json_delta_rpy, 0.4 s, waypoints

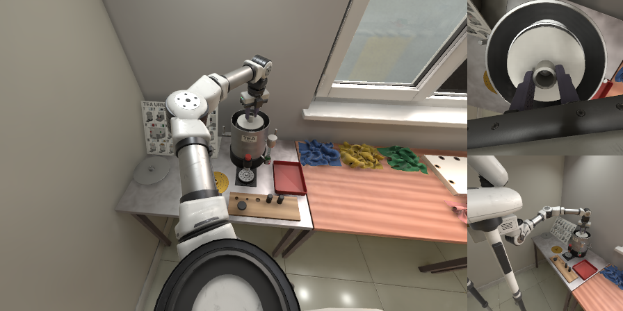R 897 -140 288, 13 5 -99, 34 -94 0, 31. Base. Camera 249 -6 743, 67 -5 -74, -8 -100 0

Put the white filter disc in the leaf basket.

{"arm": {"position": {"x": -0.1, "y": 0.6, "z": -24.1}, "grip": 0.24}}
